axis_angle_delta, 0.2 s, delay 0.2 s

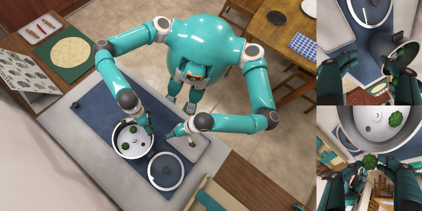R 524 -115 257, 4 36 -93, -75 -61 -26, 34, tips 0 -25 146, 12 27 147, -12 25 146. L 511 -9 209, 14 -39 -91, 69 -62 37, 51, tips 0 34 145, 12 -33 147, -12 -33 147. Base. Camera 731 -32 1028, -39 -10 -92, -33 94 4

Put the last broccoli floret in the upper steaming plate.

right position: 5.3 -1.3 -2.9; rotation: -0.30 0.27 -0.91 37.5; gripper: 1.9; thumb: 0.0 1.0 -0.3; index: 0.0 -0.8 -0.2; middle: 0.0 -0.6 -0.1
left position: 5.9 3.1 -4.2; rotation: 0.31 -0.52 -0.79 41.3; gripper: 5.1; thumb: 0.0 0.0 0.0; index: 0.0 0.0 0.0; middle: 0.0 -0.1 0.0
base: 0.0 0.0 0.0
